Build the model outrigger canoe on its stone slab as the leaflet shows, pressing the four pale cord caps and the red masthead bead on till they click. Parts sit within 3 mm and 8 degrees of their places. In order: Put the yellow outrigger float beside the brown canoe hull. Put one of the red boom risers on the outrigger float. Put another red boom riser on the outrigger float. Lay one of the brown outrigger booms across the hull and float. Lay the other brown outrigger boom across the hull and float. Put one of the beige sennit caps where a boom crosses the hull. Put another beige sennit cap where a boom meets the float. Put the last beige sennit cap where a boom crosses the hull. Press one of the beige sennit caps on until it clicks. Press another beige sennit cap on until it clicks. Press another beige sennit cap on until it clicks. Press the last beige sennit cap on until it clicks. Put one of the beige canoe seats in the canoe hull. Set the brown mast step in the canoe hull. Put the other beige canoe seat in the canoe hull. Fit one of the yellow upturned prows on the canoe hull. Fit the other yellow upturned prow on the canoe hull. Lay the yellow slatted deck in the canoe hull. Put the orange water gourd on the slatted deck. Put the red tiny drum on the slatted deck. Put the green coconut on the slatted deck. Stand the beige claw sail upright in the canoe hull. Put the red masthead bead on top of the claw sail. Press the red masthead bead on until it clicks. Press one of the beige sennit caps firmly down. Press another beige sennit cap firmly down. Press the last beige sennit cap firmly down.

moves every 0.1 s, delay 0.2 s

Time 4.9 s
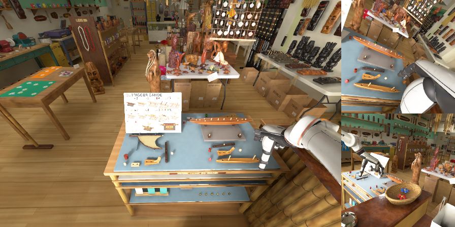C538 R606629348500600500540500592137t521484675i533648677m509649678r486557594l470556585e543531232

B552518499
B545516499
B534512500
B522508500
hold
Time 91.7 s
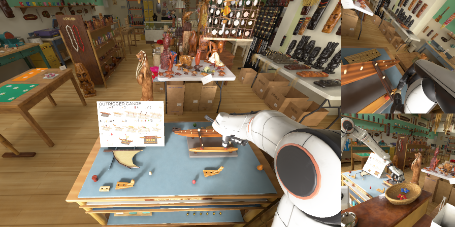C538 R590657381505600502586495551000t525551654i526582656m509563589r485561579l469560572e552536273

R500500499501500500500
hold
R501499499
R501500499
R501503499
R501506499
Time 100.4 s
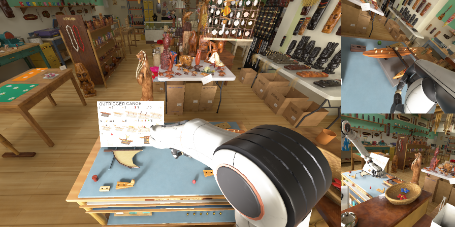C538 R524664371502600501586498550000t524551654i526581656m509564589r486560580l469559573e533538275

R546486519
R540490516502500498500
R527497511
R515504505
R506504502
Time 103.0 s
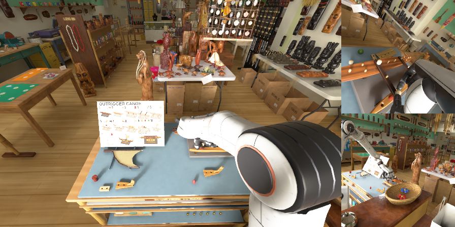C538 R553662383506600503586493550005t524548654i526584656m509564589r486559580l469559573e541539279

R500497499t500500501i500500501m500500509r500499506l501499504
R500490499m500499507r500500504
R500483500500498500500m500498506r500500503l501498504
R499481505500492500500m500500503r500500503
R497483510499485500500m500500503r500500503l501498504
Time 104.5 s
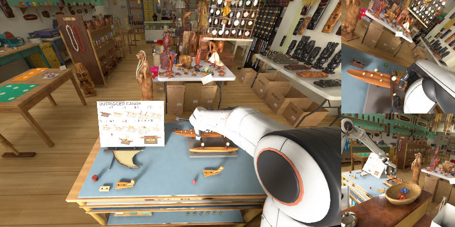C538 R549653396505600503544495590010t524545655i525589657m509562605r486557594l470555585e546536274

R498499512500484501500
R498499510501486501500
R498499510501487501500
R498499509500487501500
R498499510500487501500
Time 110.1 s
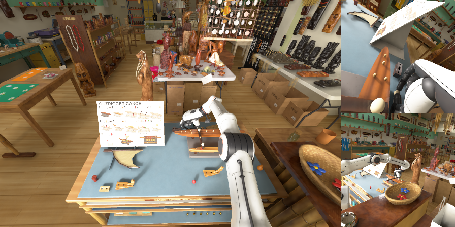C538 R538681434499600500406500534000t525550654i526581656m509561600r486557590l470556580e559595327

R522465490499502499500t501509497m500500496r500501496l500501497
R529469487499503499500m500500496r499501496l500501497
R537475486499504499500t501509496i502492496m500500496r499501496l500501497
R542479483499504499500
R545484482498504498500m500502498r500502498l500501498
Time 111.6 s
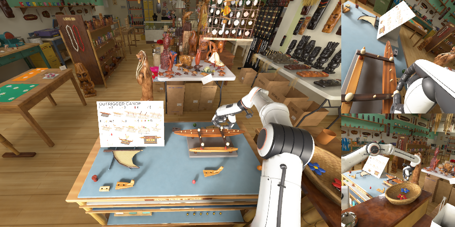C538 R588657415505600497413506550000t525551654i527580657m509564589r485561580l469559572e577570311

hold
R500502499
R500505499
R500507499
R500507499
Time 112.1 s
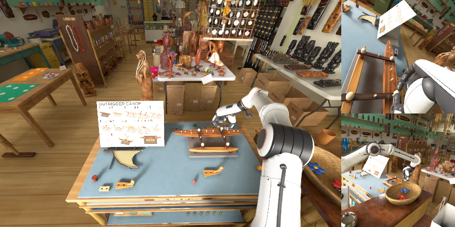C538 R588658415505600497413506550000t525551654i527580657m509564589r485561580l469559572e577570311

R500506499
R500505498
hold
R500501498
hold
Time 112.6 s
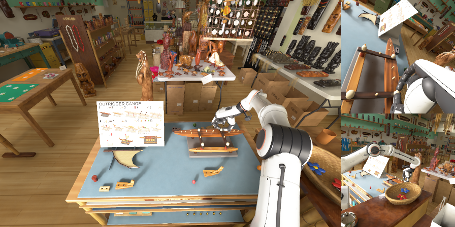C538 R588661415505600497413506550000t524551654i527580656m509564589r485561580l469559572e577571312

hold
Rt501504498i500496498
R500500498t500500501i500499500
R500499498t500499500i500501500
Rt500499500i500502500
R500499499t500498499i500502499
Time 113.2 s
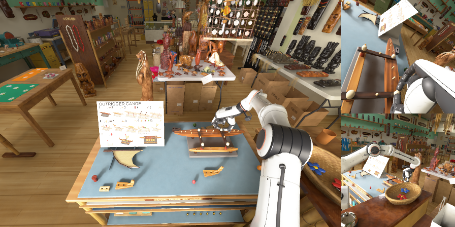C538 R588661415505600497413506550002t524550655i526581657m509564589r485561580l469559572e578571312

R500498499t500497500i500503500
R500495499t500493501i499507500m500498506r500497504l501498504
R500491499t501496500m500497510r501496505l500498504
R500488499t500498500i499504500m500498511r500498508l501497508
R500488499m500500508r500499505l500499505
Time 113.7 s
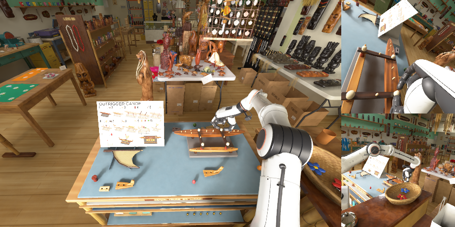C538 R588660414505600497413506550010t524544655i526587656m509563593r486559582l469558574e577571312

R500492499m500500506r500500503l500500504
Rr500500503l501500502
Rr500500503l501500502
Rr500500503l501500502
Rt500503500i500497500m500501501r500500503l501499503
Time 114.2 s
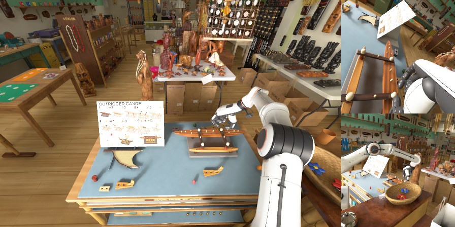C538 R588656415505600497413506550011t524543655i525590656m509561605r486557590l469556582e577570311

R500498499t500505500i500495500
R500497499i500495500
R500495499t500503500i500495500r500500501
R500493498t500502500i500495500
R501493498t500503500i501495500
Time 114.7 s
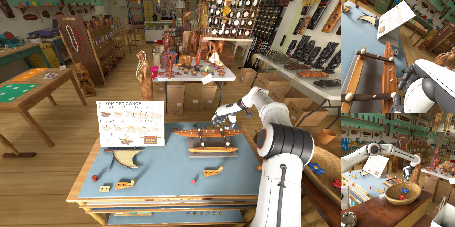C538 R588656415505600497413506550005t524548655i525585657m509562605r486557593l470555585e577570311

R501493498501500501500t500503500i501495500
R501495499501500503500t500504500i501495500
R501498498502500504500t500504500i500495500
R501501498502500503500t500504500i500496500
R501502498502500503500t500504500
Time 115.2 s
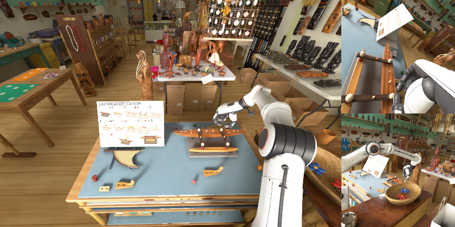C538 R589653415503600498413504550000t524552655i527577657m509562605r486557594l470555585e578569310

R500504499t500505500
R500507499t500500499
R500508499t501505497i501493497m499500498r500500498l500501498
R500507499t501502498i501496498m500499495r500500496l501500496
R500506499t501504498i501495497r500500496l501500496
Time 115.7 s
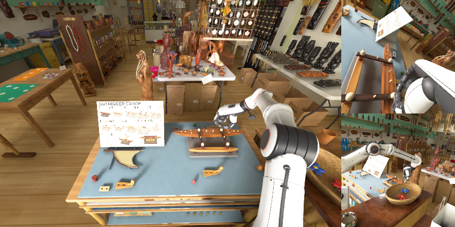C538 R589656415500600500413500550000t524556655i526575657m509562605r486557594l470555585e579569310

R500505499t500502499i500498499m500500495r500500496l501501496
R500505499i500498499m500500495r500500496l500500496
R500505498t500501499i500499499r500501497l500501497
R500507498m500501498r499502498
R501508499t501508496i501493496m500501500l500501500
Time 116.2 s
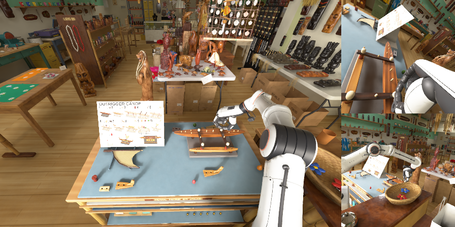C538 R588658415499600500413499550000t524556654i527573656m509562598r486557588l470556579e579570311

Rt502516493i503486493m500501499r499501499l500501499
R501507498t503520490i504483490m500501497r500501497l500501497
Rt503519491m500500496r500501496
Rm500500496r500501496l500501497
Rm500501496r500501497l500501498
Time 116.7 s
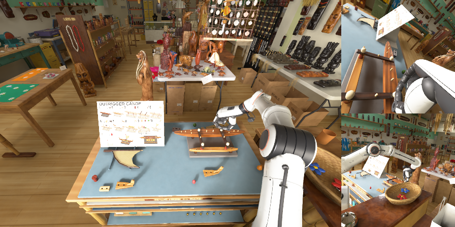C538 R588659415499600500413499550000t524558653i527572654m510563594r486559584l469558576e579571311

Rr500502498l500501498
R500506498r500502498
R500499498
R501491496
R501484484i504483490
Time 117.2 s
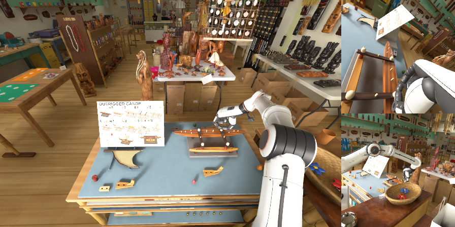C538 R588659415499600500413499550000t524558653i527572654m510564590r486561580l469559573e579571311

R501480470
R501486456
R501495449
R500501450
R501504456
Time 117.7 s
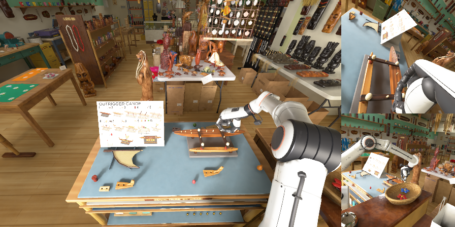C538 R589653400500600501413499550000t524558653i527572655m510564590r486561579l469559572e577559301

R501511471
R501516486t503514492i503487492m500501496r499501497l500501498
R500517495t502509495i502491496l500501497
R500512498t501504497i501496498m500501496r500501497
R500508498t501505497r500502498l500501499
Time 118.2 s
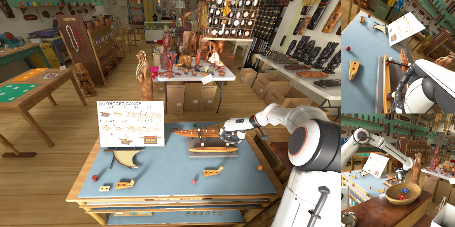C538 R589658385499600501413499550000t524558653i527572655m510565587r485562578l468560571e575549290

Rt502513494i502489494m500499503r500500502l501499502
Rt503519491i503484491
hold
R500505498l501500501
R500499499
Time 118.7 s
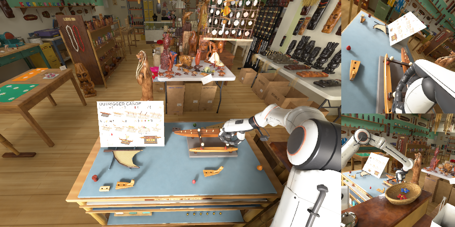C538 R589659385499600500413499550000t524557652i527572653m510564588r486562579l468560571e576550292

R498492499i503483491
R488484499t504519491
R475480498
R462486498i503483490
R454495498
R450499498
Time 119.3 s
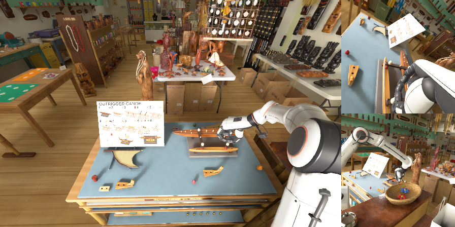C538 R583654385499600500413499550000t524558654i528572655m510564588r486562579l468560572e572547289

R450500498t504519489
R454502498
R461505498t503515492i503487492m500501498r500501497l500501498
R477510498t502510494i502492495m500501496
R491515498t502505497i502496498r500501497l500501498
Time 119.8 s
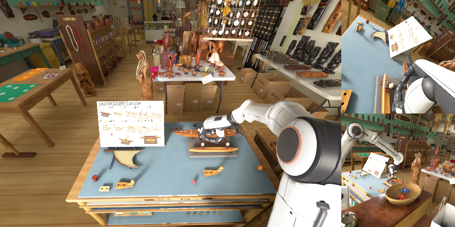C538 R558654385500600500413501550000t524558654i527572655m510564588r486562579l468560572e562542285

R499516499t501500499i500501500m500501497r499501497l500501498
R501511499t500498499i499502500m500499503r500500501l501499501
R501508498t501502499i500499500m499498507r500498505l502497505
Rt502511496i501491496m499498508r500498507l502497506
Rt503518492i503485492r500499504
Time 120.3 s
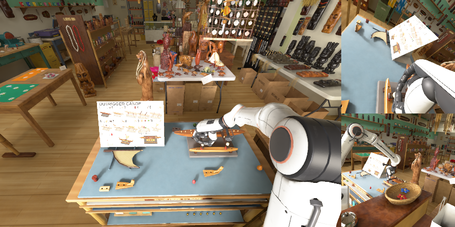C538 R551659385500600500413500550000t524556652i528573654m510565585r486562576l468561569e560543287

Rt503519492i503484492m501500500r499500500l501500500
R501505499m500501498r500501498l500501498
R501498499
R501491501t504519491r500501498
R501484513i504484490m500500499
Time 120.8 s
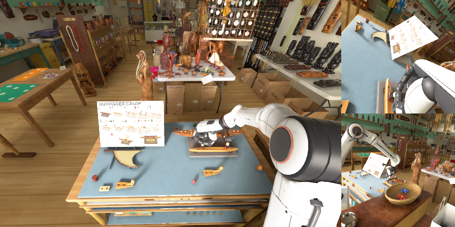C538 R551659385499600500413499550000t523557652i527572654m509563591r486560581l469558573e560543287

R500480528t504519490i504483490
R500488531
R500496517
hold
hold
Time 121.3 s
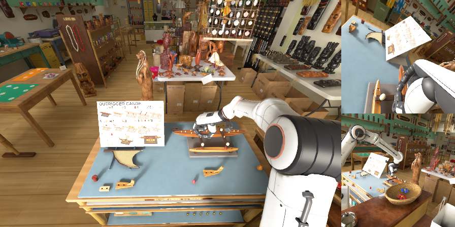C538 R551653394500600500413500549000t523558654i527572655m509564589r486561580l469559572e561546291

R500499514500500500500t503515492i503486492m500501497r499501497l500501498
R500500531500500500500t503511494i502491495m500501496l500501497
R500502541t502506496i501496497r500501497
R499504539t501500499i501500500m500501497r500501497l500501498
R499510526t501498500i500503501m500500501r500501500l500500501
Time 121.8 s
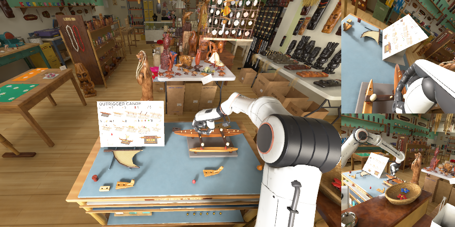C538 R551653402500600499413500549000t523558654i527572655m509565586r485562578l468560570e561550297

R500516512m500498506r500499504l501499504
R501516502m500498508r500498506l502498506
R501511499t501507496i501493496m500498508r500497506l502498506
R501508498t502515492i502487492m500499504l501499503
Rt503518490i503483490m500500499r500500499l501500500
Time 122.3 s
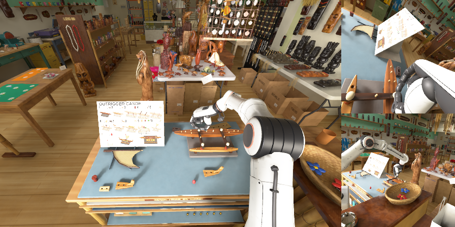C538 R551659414500600499413500549000t524556653i528575655m509563590r486561580l468559573e563560307

Rt503518492i503484492m500501497r500501497l500501497
Rm500501497
R501504498t500494503i498510504m500499509r500498508l501498506
R501497498t501488503i498516503
R502489499500501500500t500483504i497520503
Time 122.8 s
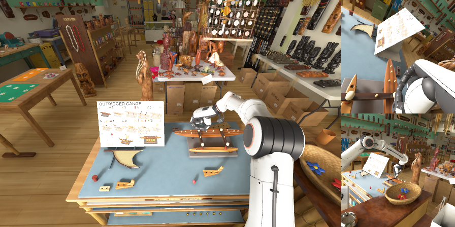C538 R551659415500600500413500550000t524557652i527572653m509563591r486560581l469559574e563560308

R506485501500507500500t500479502i498520501m500500503r500500503l500500502
R511486504500513500500t498482504i497516504m500500503r500500503l500500502
R514493505500517500500t498489504m500500504r500500503l500500502
R515498507501519500500r500500503l500500502
R515500507501519500500r500499502l501500502
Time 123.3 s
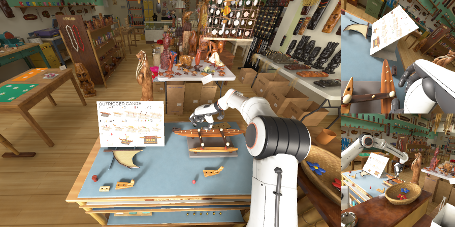C538 R553655416500600499419500558026t524534656i524599658m509562602r486558591l469556581e563557305

R515501507501519500500
R514502507501519499500l501499501
R514502507501519499500
R514502507501519499500
R515502507501519499500
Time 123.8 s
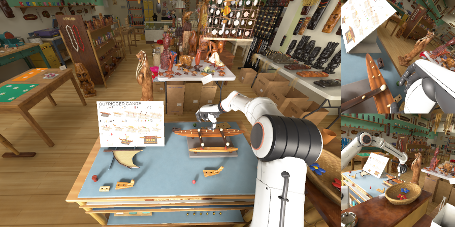C538 R561656420499600499445500583032t522529660i522603660m509562605r486557594l470556584e563554302

R514502507501519499500
R514502507501519499500
R514502507501519499500
R514503507501519499500
R514503508501519499500
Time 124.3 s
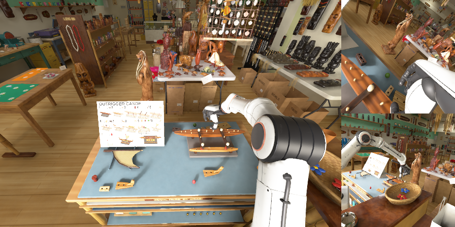C538 R569657424499600499478500598032t522529659i522603660m509562605r486557594l470555584e562553300

R514502508500519499500
R514502507500519499500
R514502507500519498500
R514502507500519498500
R514502508500519498500
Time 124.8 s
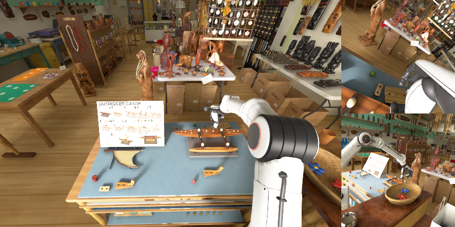C538 R577659429498600499515501599032t522529659i522603660m509562605r486557594l470555584e561554302

R515503508501519498500
R515502507501519499500
R514503507500519499500
R514502508499519498500
R514503508500519498500
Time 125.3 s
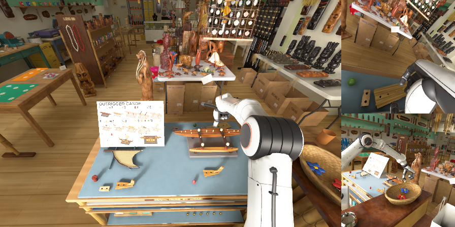C538 R585661433498600500549501587032t522529659i522603660m509562605r486557594l470555584e559558306

R515503507500519499500
R515504507500519499500
R515505507500519499500
R514507507499519499500
R514509507499519499500
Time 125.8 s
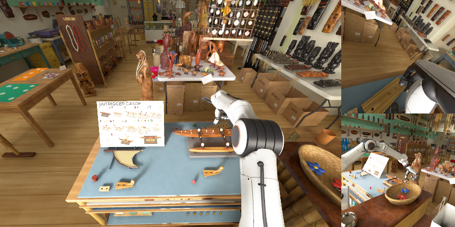C538 R593663438498600500577501564032t522529659i522603660m509562605r486557594l470555584e559568314

R513512507500518498500
R512514506500515499500
R508514503500510499500
R505513500500505499500
R501507499
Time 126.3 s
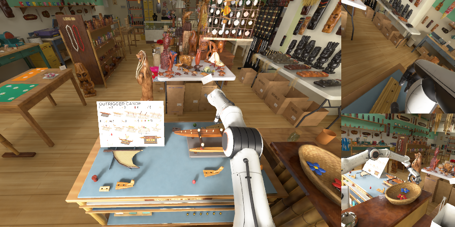C538 R601669442499600500594501534032t522529659i522603660m509562605r486557594l470555584e559585324

hold
hold
R500507499
R500515499
R501518499
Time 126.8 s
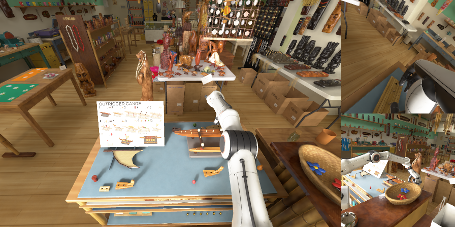C538 R602673442500600500595500530032t522529659i522603660m509562605r486557594l470555584e559590326

R501513499500500500500
R501507498
hold
hold
hold
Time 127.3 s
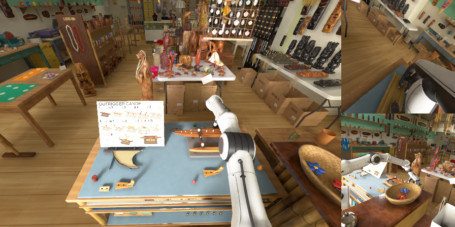C538 R602680442500600499595501530032t522529659i522603660m509562605r486557594l470555584e559593327

R500499499
hold
Rt501505495i501495496
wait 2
Rt501501499i501496499
Rt501501500i501495500
Rt501502500i501495500
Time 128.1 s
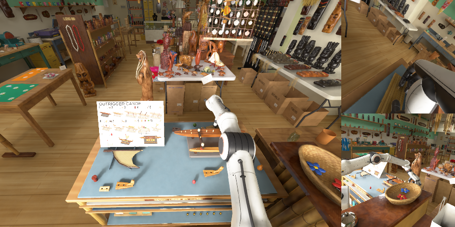C538 R602680443500600500595500530025t523534655i524598657m509562605r486557594l470555584e559593327

Rt500503500i499500500
Rt500504499i500498499m500500499r500501499l500500499
Rt501507498i501495498m500500496r500500496l500501497
Rt501509498i502492497m500499495r500500496l501501496
Ri501492497m500500495r500500496l501501496
Rm500500495r500500496l501501496
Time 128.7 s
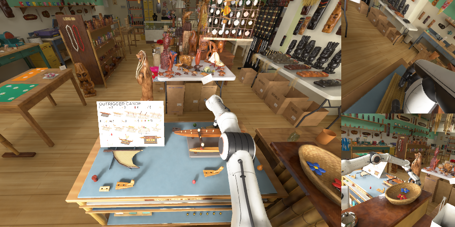C538 R602680443500600500595500530023t524535655i524596657m509562602r486557592l470556582e559593327

Rm500500496r500500496
Rm500500496r500501496l500501497
Rm500500496r500501496l500501497
Rm500500496r500501496l500501497
Rm500500496r499501496l500501497
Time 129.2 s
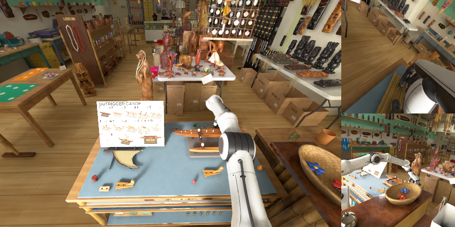C538 R602680443500600500595501530023t524535655i524596657m509562595r486557585l470558577e559593327

R501500499
Rm500502498r499502498l500501498
hold
hold
R508500499m500501499r500502499
R515500499
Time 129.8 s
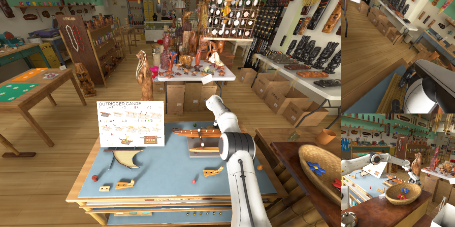C538 R602680443499600500595501530023t524535655i524596657m509563590r486559580l469560572e559594327

R520500499
R519499499
R518499498
R515498498
R508498499
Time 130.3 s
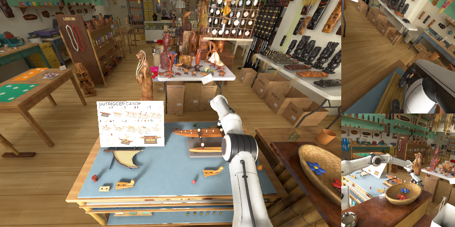C538 R610681443500600499595501530024t524535655i524595656m509564589r486561580l469560572e562596327

hold
hold
hold
hold
hold
R500498499
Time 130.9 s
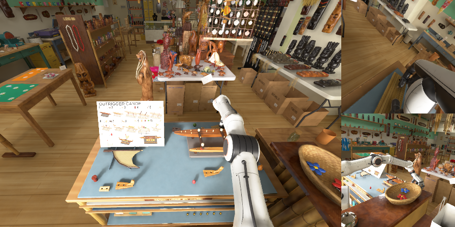C538 R613680443500600500595500530023t524535655i524595656m509564589r486561580l469560572e564597327

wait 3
Rt500504499i501496499
Rt501500500i500499500
R500498498t500499500i500501500
Rt500498500i500502500
Rt499497500i499503500
Rt499495502i499506502m500498507r500500504l500499502
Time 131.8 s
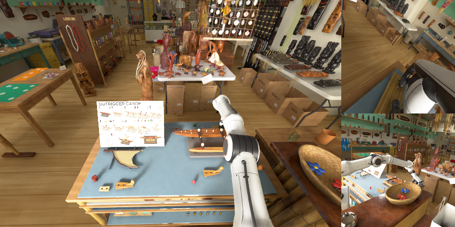C538 R612680443500600500595500530024t524535656i524595657m509564589r486561580l469560572e564597327

Rt499497501m500499508r500499506l501497507
Rm500500508r500495507l501498505
Ri500501500m500500508r500497507l501498508
Rm500499507r500501505
Rm499499506r500501505l501499505
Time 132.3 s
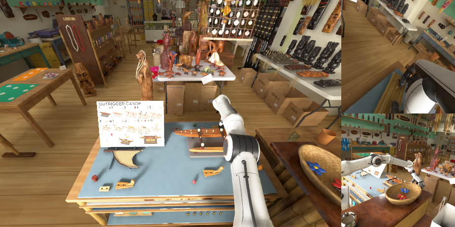C538 R612680443500600500595500530031t523530657i523602659m509563597r486559586l469557578e564597327

hold
hold
R498492499500501500500t501505498i501495498r500499501l500500501
R492485498500502500500
R476484496500504500500
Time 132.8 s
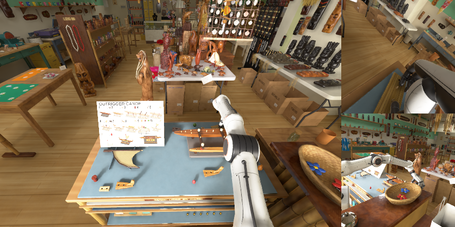C538 R612680443500600500595500530031t523530657i523602658m508562605r486558593l470556584e564597327

R460488495500506500500i500495500
R449493495500507500500t500502500
R446495493499508500500i500499500
R445497493499509500500t500505499i500498498m500500499r500500499l500500498
R446497493499509500500t500503500i500499500m500500501r500500501l501500500
